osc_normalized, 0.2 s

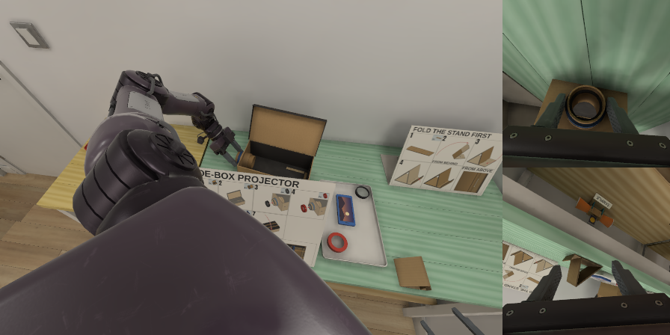R 510 -233 795, 44 72 -54, -88 24 -40, 76. L 375 540 806, 31 -60 -74, 82 57 -12, 62. Base. Head 54 54. Camera 97 61 1499, 34 48 -81, 81 -59 0

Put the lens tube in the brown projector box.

[0.000, 0.000, 0.000, 0.000, 0.000, 0.000, -0.39, 0.002, 0.001, 0.002, 0.000, 0.001, 0.007, -0.08, 0.000, 0.000, 0.000, 0.000, 0.000]
